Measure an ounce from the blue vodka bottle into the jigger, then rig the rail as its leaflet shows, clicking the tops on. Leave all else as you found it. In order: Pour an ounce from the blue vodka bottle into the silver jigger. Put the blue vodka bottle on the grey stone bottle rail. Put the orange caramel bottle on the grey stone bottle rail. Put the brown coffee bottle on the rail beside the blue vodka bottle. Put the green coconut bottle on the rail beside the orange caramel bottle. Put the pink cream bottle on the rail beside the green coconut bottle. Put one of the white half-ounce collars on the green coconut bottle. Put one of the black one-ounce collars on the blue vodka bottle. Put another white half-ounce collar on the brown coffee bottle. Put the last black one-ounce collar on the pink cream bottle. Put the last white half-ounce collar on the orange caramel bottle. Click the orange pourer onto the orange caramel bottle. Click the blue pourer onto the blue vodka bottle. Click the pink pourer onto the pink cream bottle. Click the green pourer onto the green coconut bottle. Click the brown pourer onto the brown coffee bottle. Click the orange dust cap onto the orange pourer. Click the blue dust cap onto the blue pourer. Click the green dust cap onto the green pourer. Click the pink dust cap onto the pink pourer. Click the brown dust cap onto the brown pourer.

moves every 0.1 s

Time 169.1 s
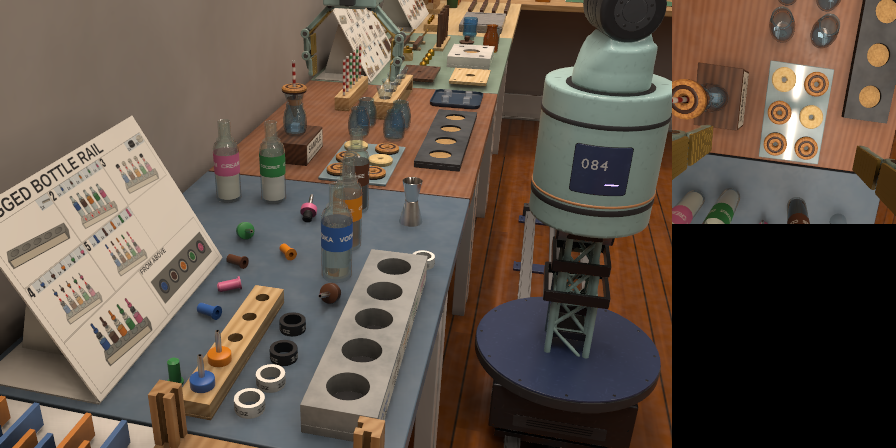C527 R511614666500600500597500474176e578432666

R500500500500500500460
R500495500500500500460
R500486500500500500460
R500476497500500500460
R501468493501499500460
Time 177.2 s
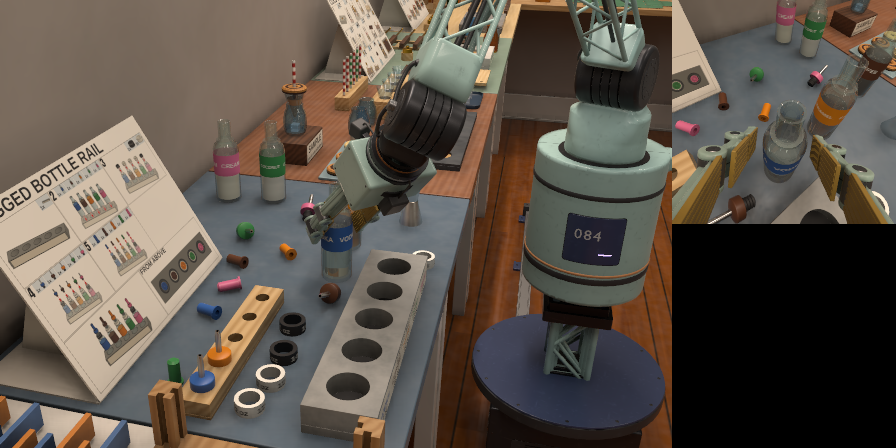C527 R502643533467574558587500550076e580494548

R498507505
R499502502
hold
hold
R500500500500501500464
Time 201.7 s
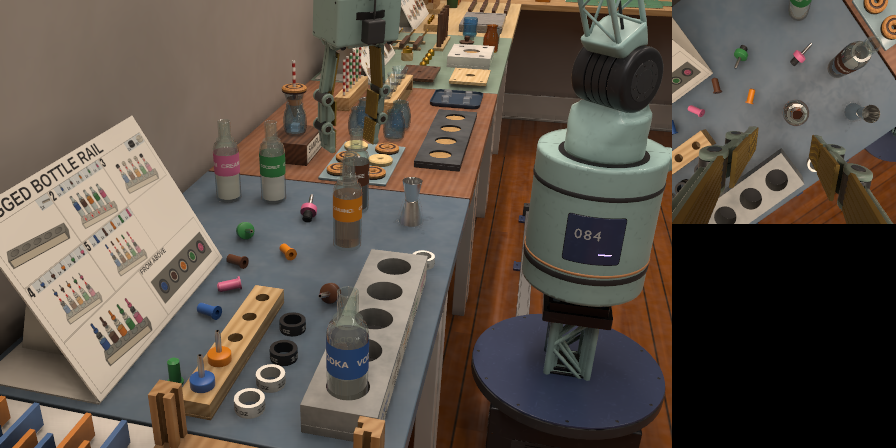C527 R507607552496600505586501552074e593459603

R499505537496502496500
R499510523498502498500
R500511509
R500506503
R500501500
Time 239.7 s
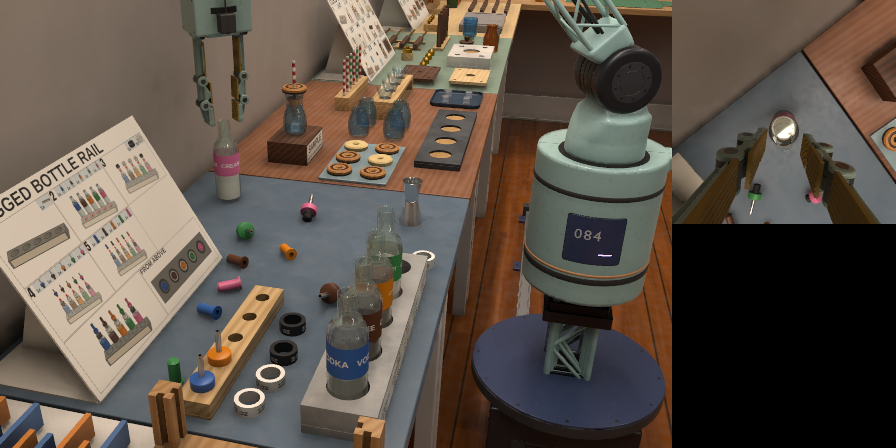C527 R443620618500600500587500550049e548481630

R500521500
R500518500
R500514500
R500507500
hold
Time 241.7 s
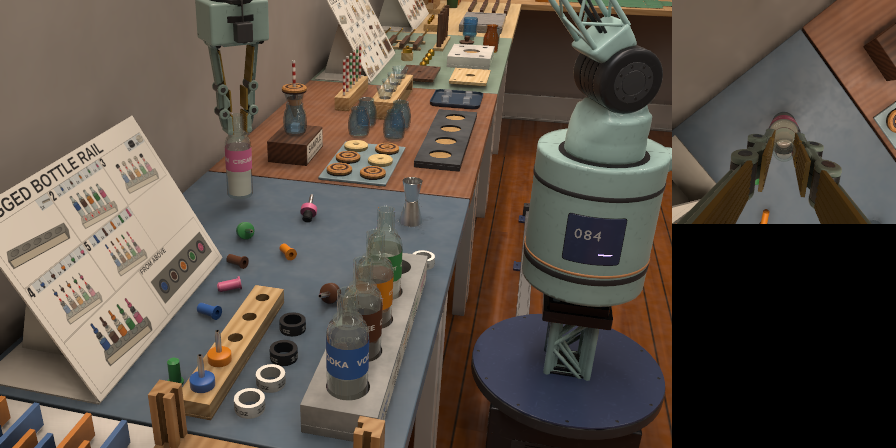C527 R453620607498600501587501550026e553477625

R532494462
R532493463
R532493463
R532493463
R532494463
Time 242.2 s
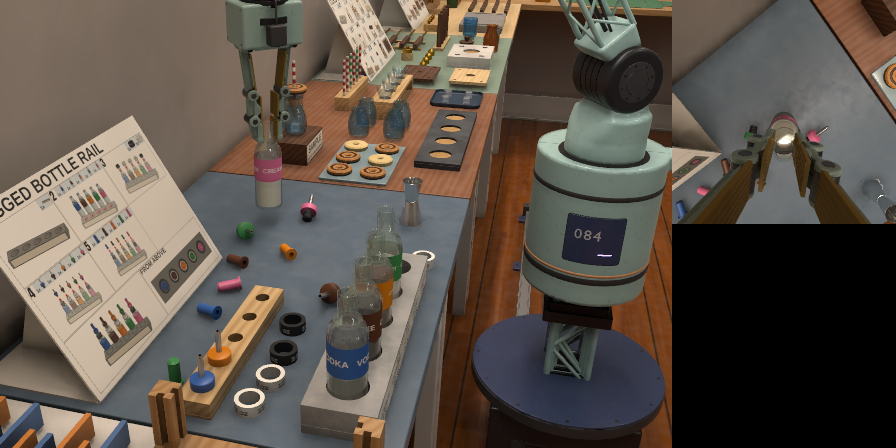C527 R470617587498600501587501550026e565470616

R533494462
R532494462
R532493462
R532494462
R532494462
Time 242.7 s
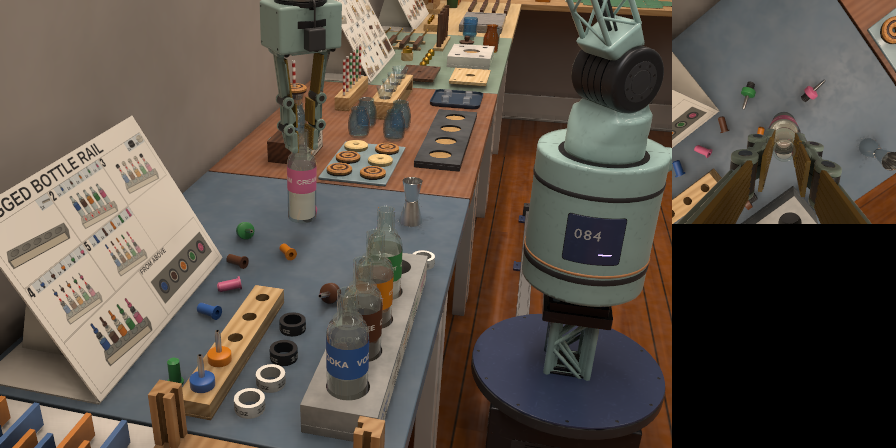C527 R487615567498600501587501550026e577465608

R532494463
R532494463
R532494462
R532493462
R532494462
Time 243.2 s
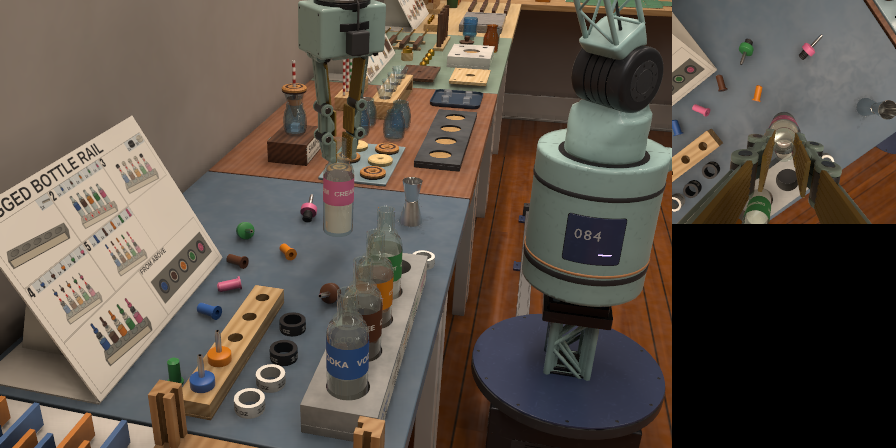C527 R504612547499600501587501550026e587462600

R532494462
R532494462
R532494462
R531495463
R529497466
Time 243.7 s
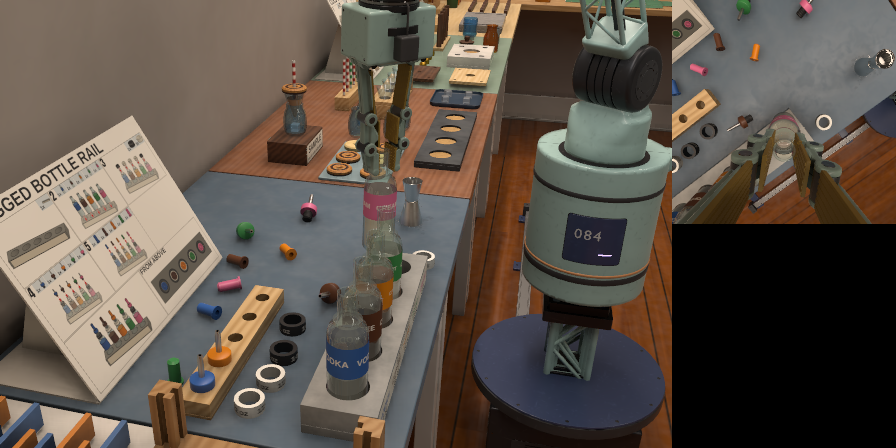C527 R521609527499600501587500550026e596461593

R520503476
R511509487
R503508495
hold
hold
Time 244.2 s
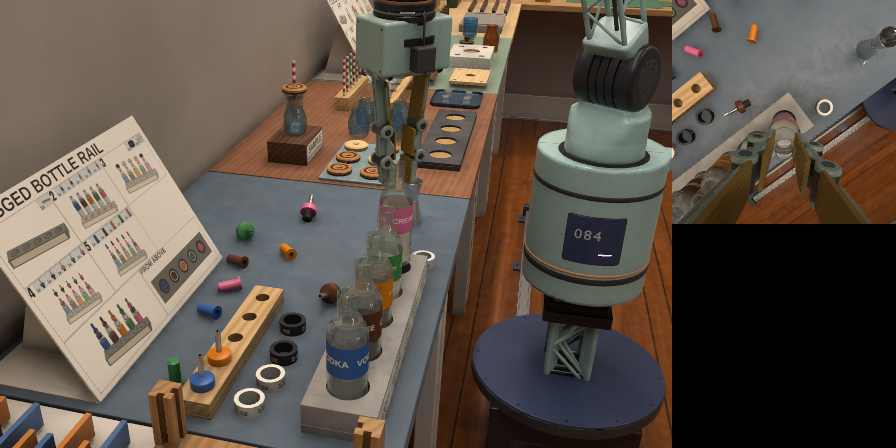C527 R525612522500600500587500550026e597462589

hold
R500500500
R500502500
R500504500
R501505501
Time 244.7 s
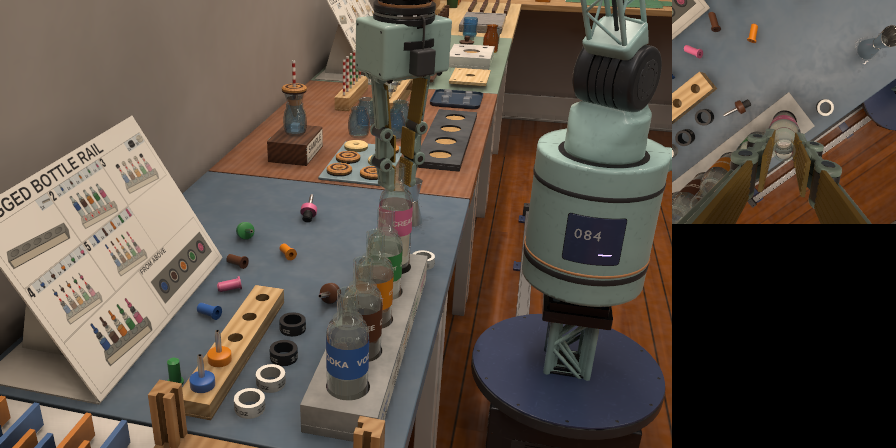C527 R525614522500600500587500550026e596462589

R501505501
R500504500
R500504500
R500505500
R500505500
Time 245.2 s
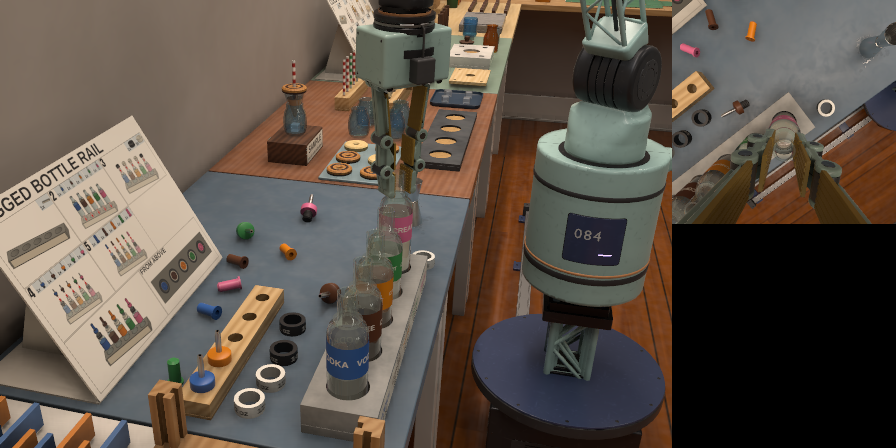C527 R525616522500600500587500550026e595463588

R500505500
R501505501
R501505501
R500504500
R499504499
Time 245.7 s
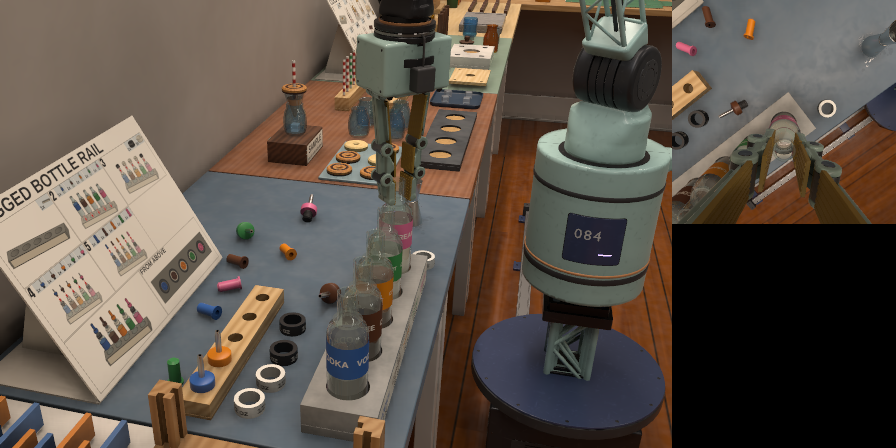C527 R526620522500600500587500550026e594463587

R500504500
R500505500
R500505500
R500505500
R500505500
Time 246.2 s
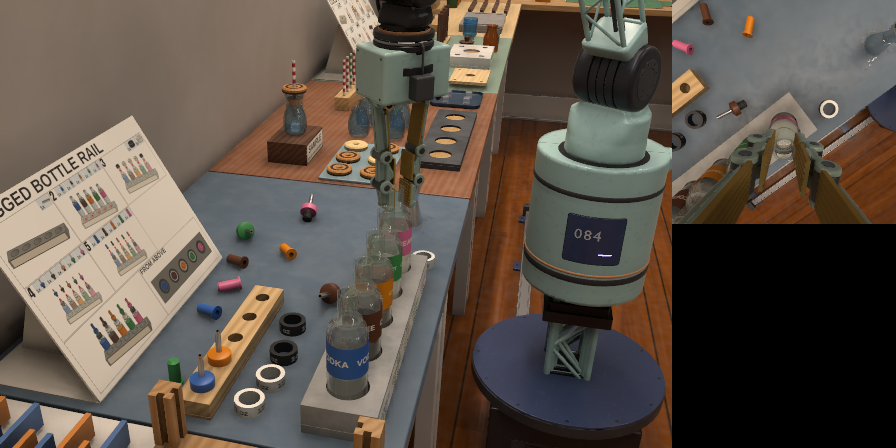C527 R525623522500600500587500550026e593465586

R500505500
R500504500
R500499500
hold
hold
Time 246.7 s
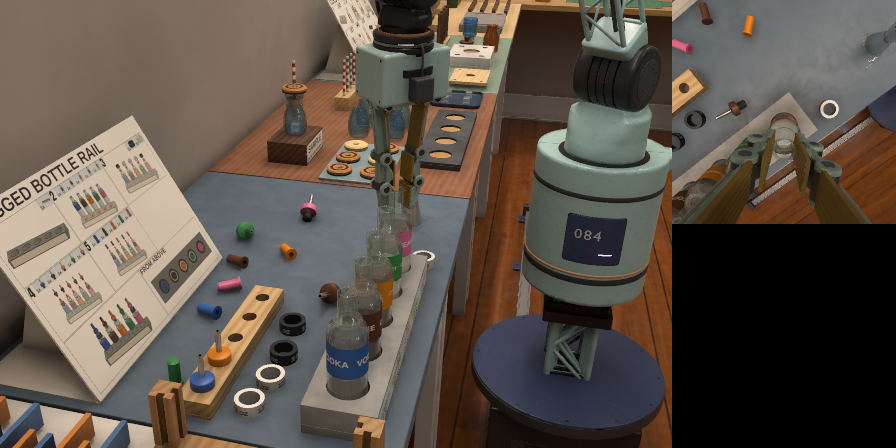C527 R525623522500600500587500550026e592465585

hold
hold
hold
R500500500500500500527
hold
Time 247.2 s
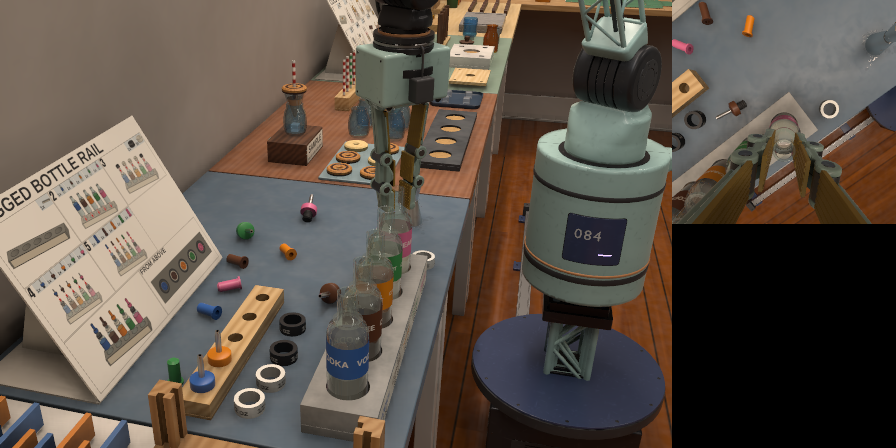C527 R525623522500600500587500550027e593465585

hold
hold
hold
hold
R500497500
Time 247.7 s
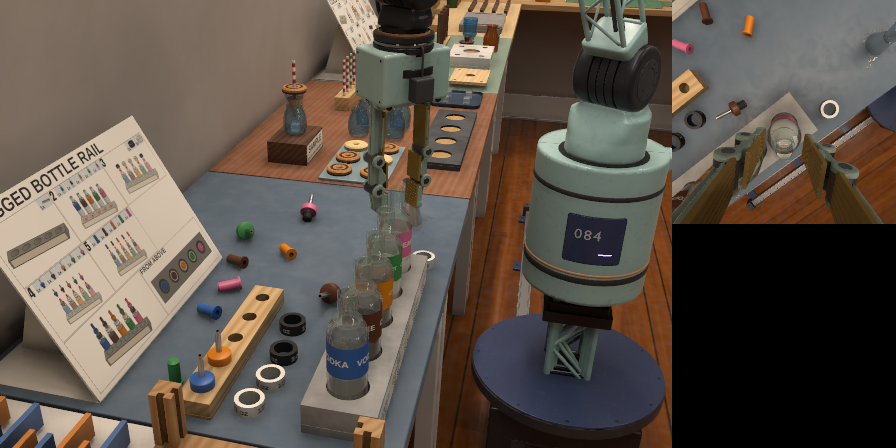C527 R525623522500600500587500550054e593465585

R500489500
R501479501
R502466503500501500500
R507464510500503500500
R517477524500508500500
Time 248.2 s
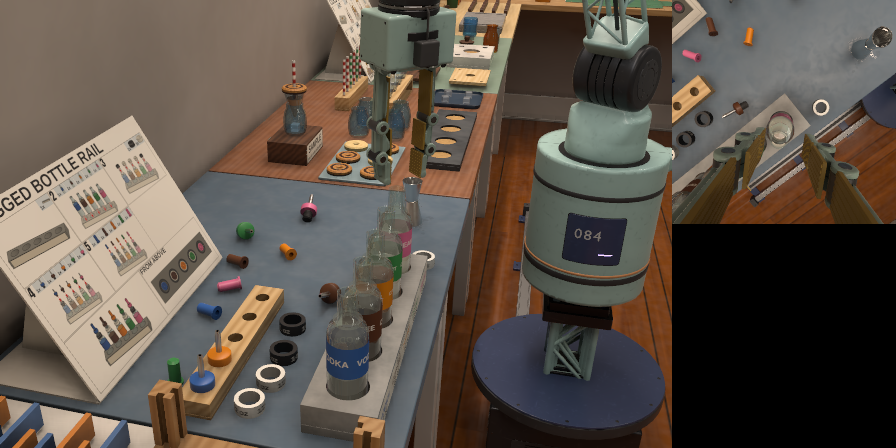C527 R528609525499600500588501547054e599460591

R524497535500512499500
R527513539500513499500
R525526536501512499500
R520536528501510499500
R513543519501507499500
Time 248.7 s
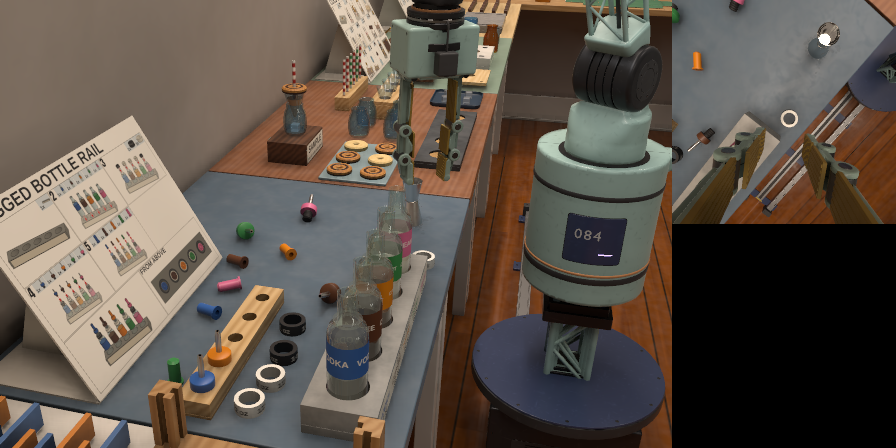C527 R539619542499600499596501528054e605455601

R507547511
R503548504
R500547501501500500500
R500542500
R500531500
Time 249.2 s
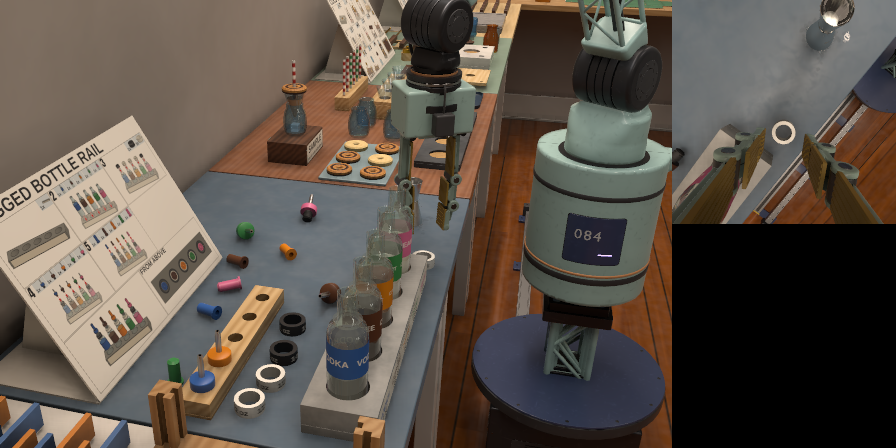C527 R541645545500600501597500525054e593463590

R500519500
R500508500
hold
hold
hold
